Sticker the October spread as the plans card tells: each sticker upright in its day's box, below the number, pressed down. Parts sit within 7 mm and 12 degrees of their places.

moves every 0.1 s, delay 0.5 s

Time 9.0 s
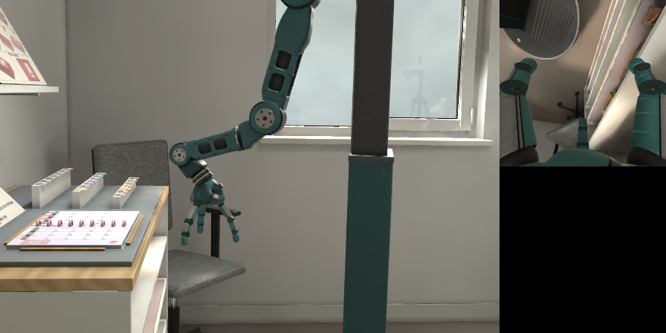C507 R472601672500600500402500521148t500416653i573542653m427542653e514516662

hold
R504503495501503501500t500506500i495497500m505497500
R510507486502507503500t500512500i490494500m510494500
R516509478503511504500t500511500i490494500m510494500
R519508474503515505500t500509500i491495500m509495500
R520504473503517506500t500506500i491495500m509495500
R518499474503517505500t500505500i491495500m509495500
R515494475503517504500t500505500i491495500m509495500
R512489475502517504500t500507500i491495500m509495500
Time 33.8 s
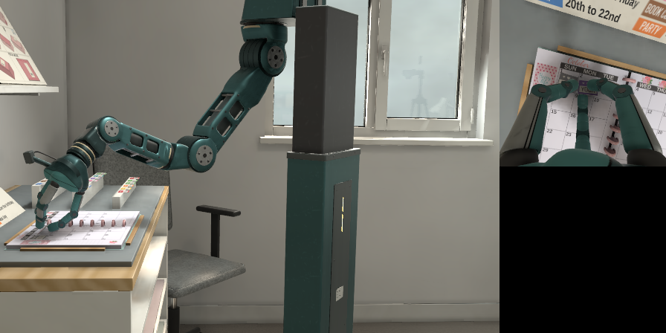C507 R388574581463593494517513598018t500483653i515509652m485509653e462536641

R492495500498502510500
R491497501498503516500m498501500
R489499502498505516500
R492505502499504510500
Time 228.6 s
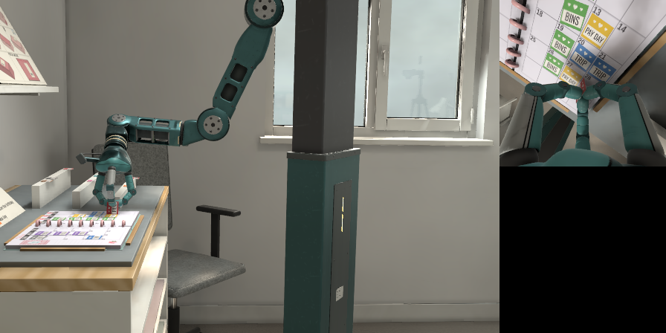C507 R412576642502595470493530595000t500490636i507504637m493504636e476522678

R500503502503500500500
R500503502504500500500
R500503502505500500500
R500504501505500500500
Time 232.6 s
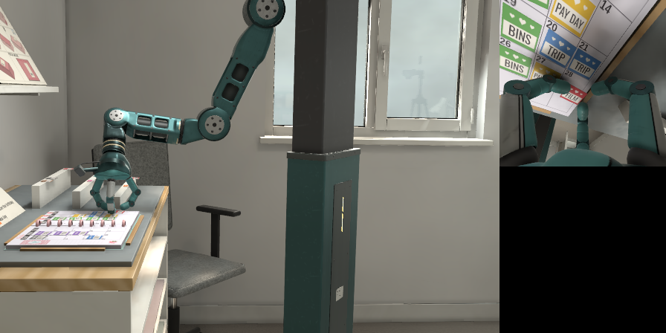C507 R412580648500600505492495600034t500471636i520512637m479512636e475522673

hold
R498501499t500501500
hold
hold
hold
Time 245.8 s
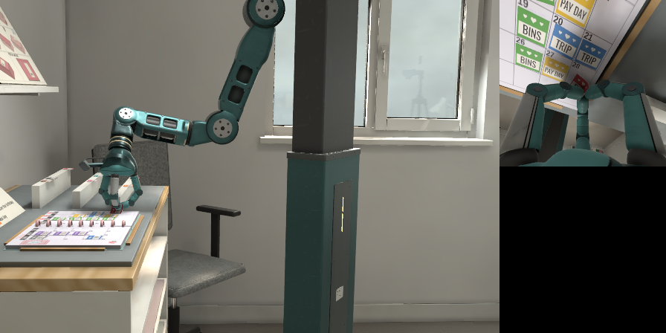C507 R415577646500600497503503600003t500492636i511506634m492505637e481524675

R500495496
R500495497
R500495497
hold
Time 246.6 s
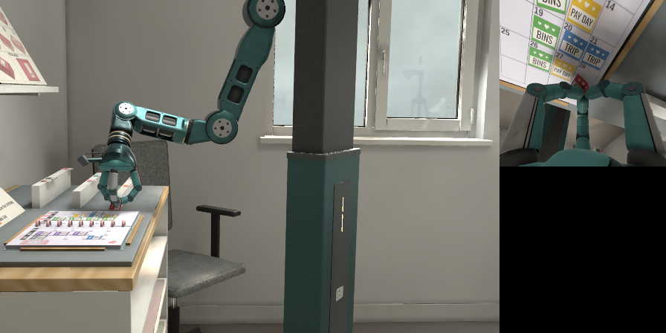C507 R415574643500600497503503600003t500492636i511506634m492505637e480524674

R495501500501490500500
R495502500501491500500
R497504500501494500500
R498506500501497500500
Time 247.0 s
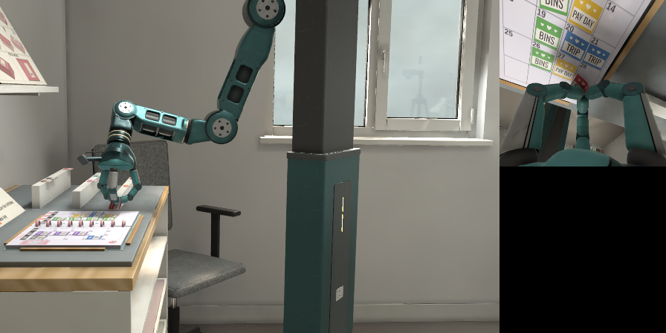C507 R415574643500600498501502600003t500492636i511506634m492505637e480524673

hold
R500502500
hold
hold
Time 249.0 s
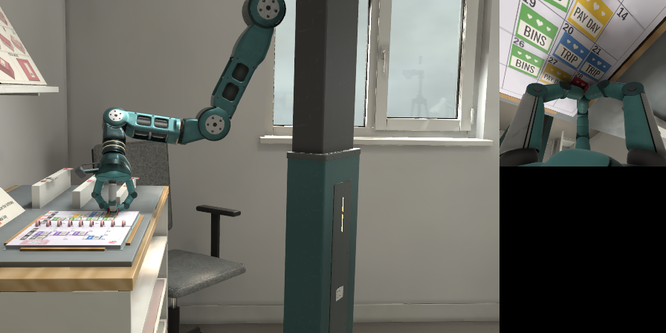C507 R413580645499600508487492599003t500492636i511506634m492505637e475522671

R500504501t500502499m503498498
R499504502t500501500m501499499
R499503503501500500500t500499500i501500500m499500500
R499503505502500500500t500499500i501501500m499501500
R499503506t500498500i502501500m498501500
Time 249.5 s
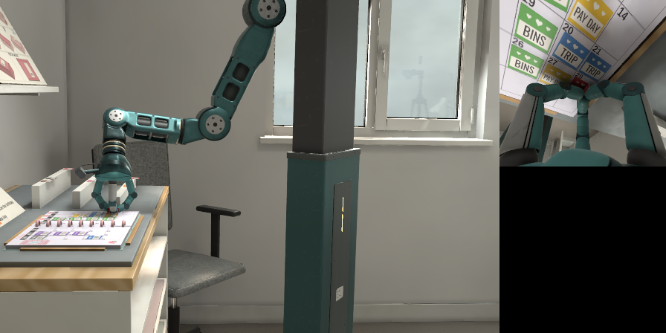C507 R413580645499600508487491599003t500492636i511506634m492505637e475522671

Rt500498501i503502500m497502500
Rt500497501i504502500m496503500
Rt500496502m495503501
hold
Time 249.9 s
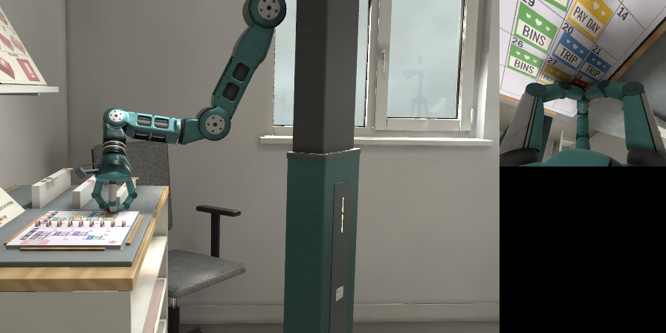C507 R413580645499600509487491599004t500491635i511506634m492505637e475522671

Rt500496503m496502501
Rt500496503i499499500
R500502501501500500500t500487504i504502501m490506500
R500501502t500484504i506504502m489506500
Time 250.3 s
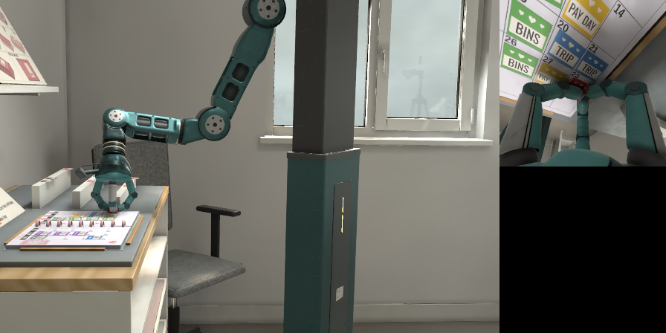C507 R412581646499600510487490599010t500489634i515508634m489506636e475522671

R500501502501500500500t500483504i507504502
R500502502502500499500t500487504i503502501m499501500
Ri500500501m502499500
R501503500i498499500m503498500
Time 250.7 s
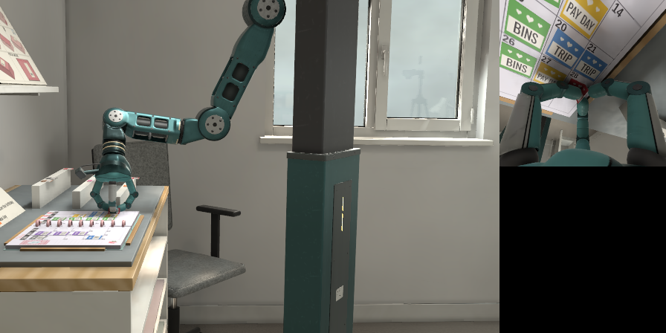C507 R412581646499599510487490599014t500488634i515509634m487508636e475522671

R501503500t500494505i498499500
Rt500495505
Rt500496505
R501499500t500497505
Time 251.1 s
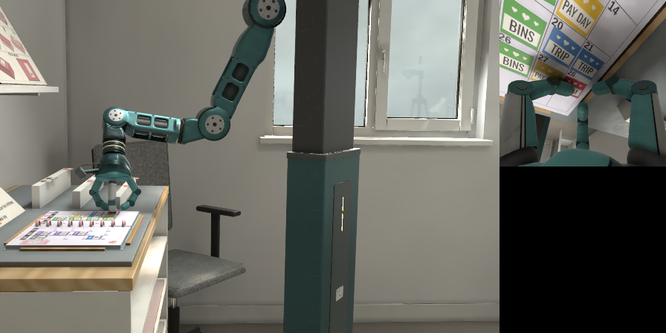C507 R412580648499599512487488599034t500475635i521512636m478513636e475521671

R501491500t500497505
R500483500t500498504
R500478500t500503499
R500479500t500505496
R500483500t500505496
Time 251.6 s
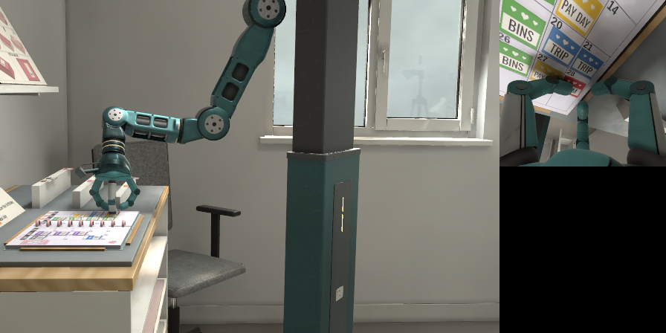C507 R412580648499599511487489599031t500474636i520511636m480511636e475521671

R500489500t500503498
hold
hold
hold
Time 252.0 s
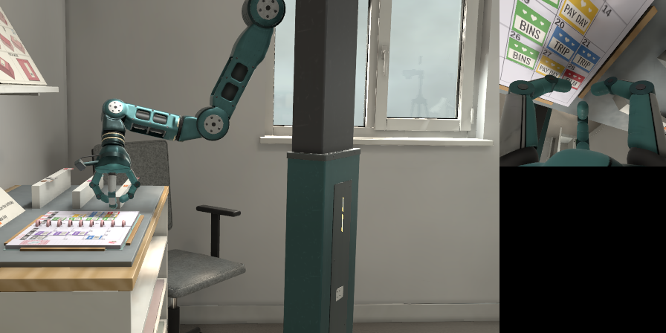C507 R412572647499599512487488598031t500474639i520511636m481511636e474521671

hold
Rt500498503i502501503m498501503
Rt500486511i513507512m487508512
Rt500466517i532519518m468519518
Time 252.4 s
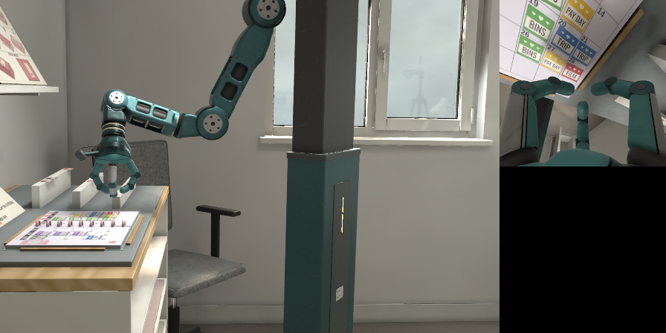C507 R412569647499599512487488598029t500477637i520511636m481511636e474521671

Rt500450513i545526513m455526513
Rt500459504i539523503m461523503
Rt500473498
Rt500488498
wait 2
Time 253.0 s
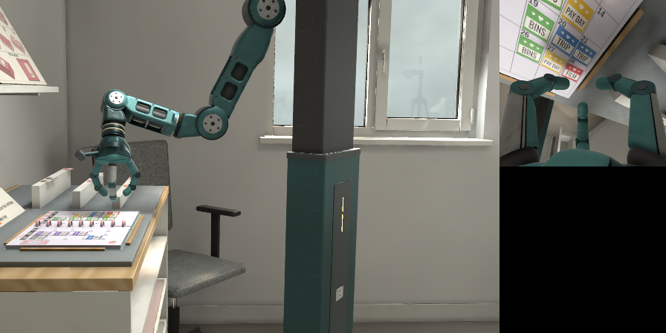C507 R412569647499599512487488598079t500453652i541524653m459524653e474521671

R499500501t500502500i499499500m501499500
Rt500511500i493496500m506497500
Rt500512500i489494500m510494500
Rt500510500i490494500m510494500
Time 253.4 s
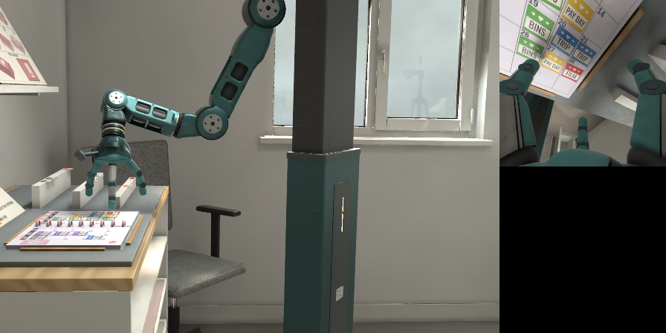C507 R412569647499599512487488598148t500417653i572541652m428542653e474521671

Rt500506500i490494500m510494500
Rt500505500i489494500m510494500
Rt500505500i489494500m510494500
Rt500506500i490494500m510494500
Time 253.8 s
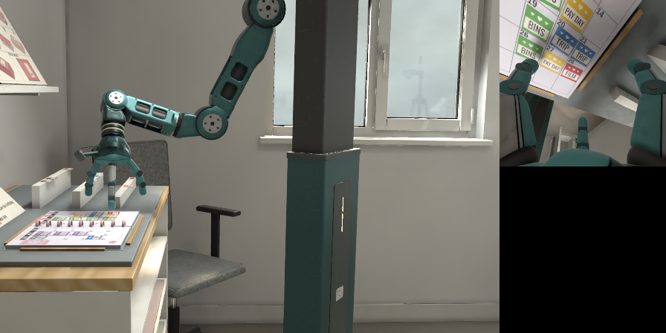C507 R412569648499599512487488598139t500423653i567539653m432539653e474521671

R501499500t500507500i489494500m510494500
Rt500508499i489494500m510494500
Rt500509500i490494500m510494500
Rt500509500i490494500m510494500
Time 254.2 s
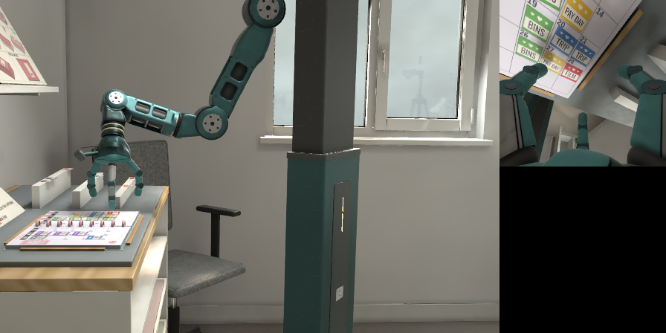C507 R412569648499599512487488598112t500433653i554531652m445532653e474521671

Rt500509500i490494500m511494500
Rt500510500i490494500m511494500
Rt500512500i490494500m511494500
Rt500512500i490494500m511494500
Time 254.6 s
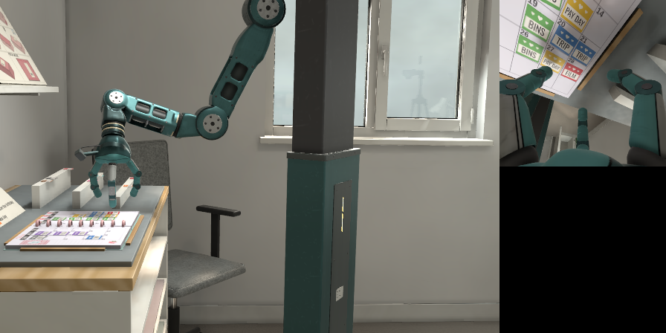C507 R412568648499599512487488598087t500442653i541524652m457525653e474521671

Rt500513500i489494500m511494500
R500501500500501501500t500513500i489494500m511493500
Rt500513500i494496500m507496500
R500500500500500500500t500513500i495497500m506497500
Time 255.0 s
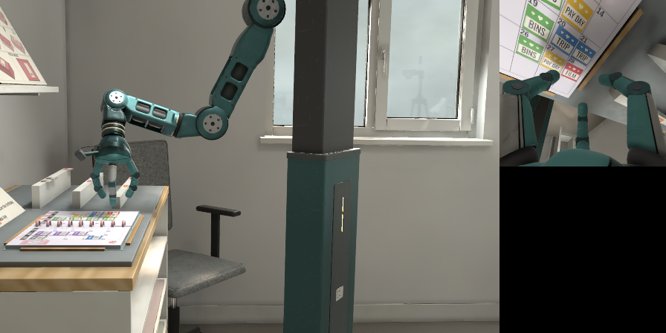C507 R412568648499599512487488598060t500454653i529517653m470517653e474521671

Rt500512500i497498500
Rt500505498i490495496m510494496
Rt500502499i499499499m501499499
R500500500499503500500t500502500
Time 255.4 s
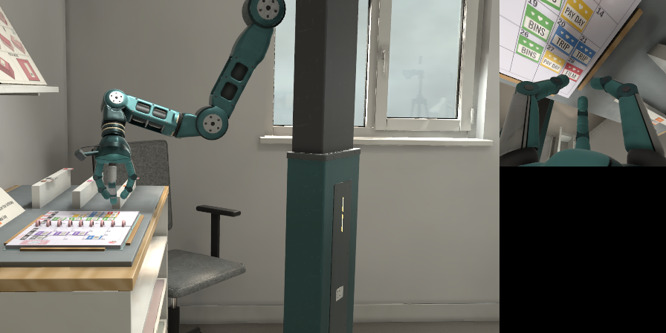C507 R412569648499599512488488599030t500471653i517510653m482510653e474521671

R501501500499508501500i503502502
R501502499498513501500
R501502499498516501500
R501502499498518501500
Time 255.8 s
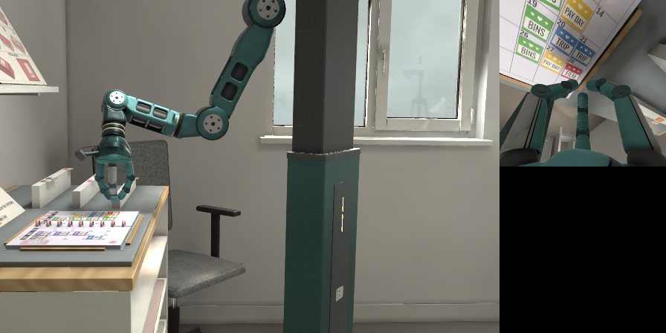C507 R412569648499599512488488598010t500483652i510506651m490506651e474521671

R501502499498518501500
R501502498497518501500
R501502498497518502500
R502502499498518502500
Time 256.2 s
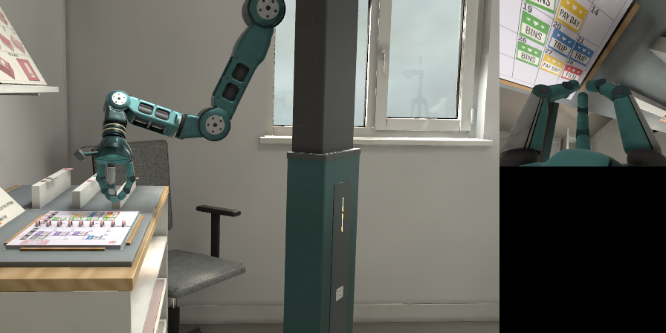C507 R412569647500599510502490599013t500485652i513507653m487507652e477522672

R502502499498518501500
R501502499497518501500
R500502499497518501500
R501502499498517501500
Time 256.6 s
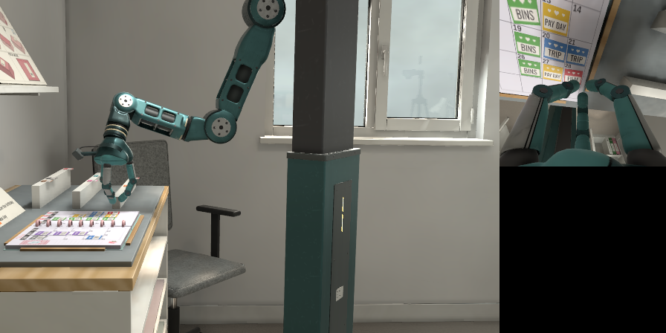C507 R413570647501600506529494596013t500485652i513507653m487507652e482524673

R501503499498516501500
R501507499499512501500
R501512499500507501500
R501510499500503501500
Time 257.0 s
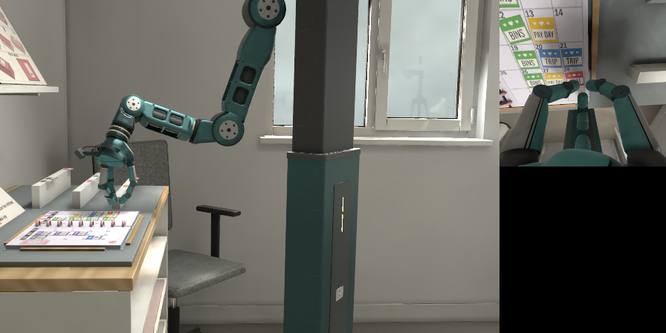C507 R413571646500600502554498584013t500485652i513507653m487507652e486526673

hold
R500501500
hold
hold
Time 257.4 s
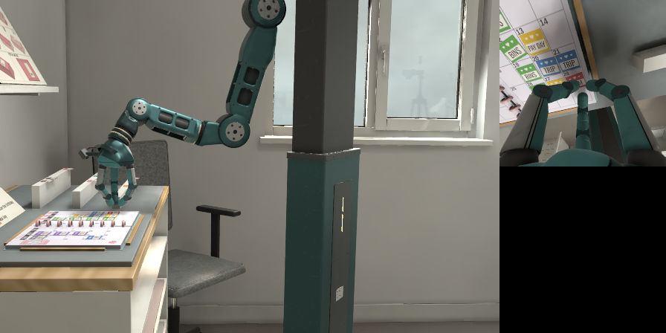C507 R414573645500600500570500572013t500485652i513507653m487507652e490527674

R498500497500493500500
R496500494500485500500
R495500494500482500500
R495502495500482500500
R497505497500487500500
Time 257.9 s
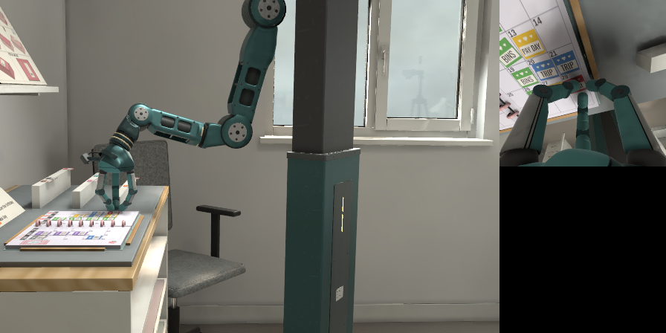C507 R414575645499600500571501571013t500485652i513507653m487507652e490527674

R499507500
R501507501
hold
Rm500500501
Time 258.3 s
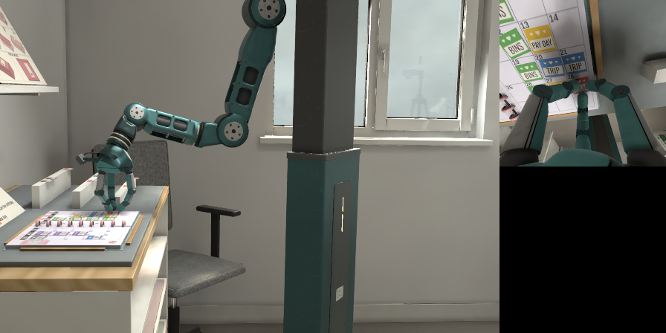C507 R412575643499600500555501584013t500485652i513507653m487507652e486526673

hold
Ri501501500
R501496500
R501484501i502501501
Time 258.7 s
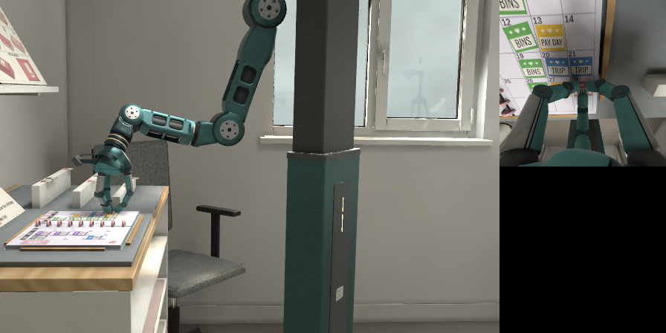C507 R411576643498600500548502588012t500485652i512507652m487507652e485525673

R500475500i501500500
R500476500
R501485500i499500500
hold
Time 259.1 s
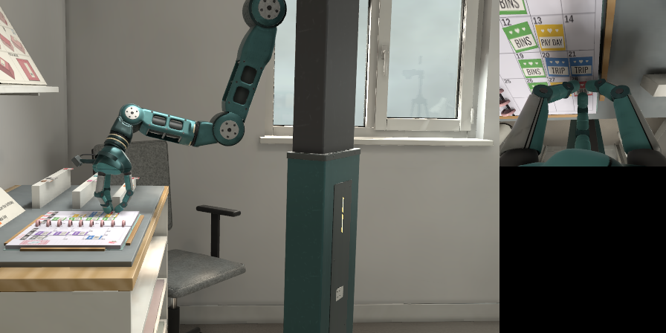C507 R411576643498600500548501588012t500485652i512507652m488507652e485525673

R500500500500500499500
hold
hold
R500499500
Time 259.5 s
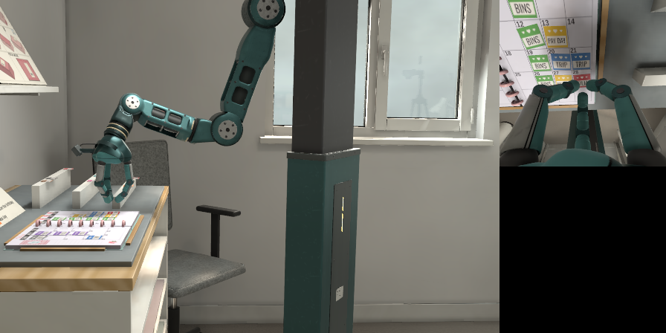C507 R411567643498600500548501588014t500485652i513508652m487507653e483525673

Re499503500
Re498507500
Re498510499
Re497511499
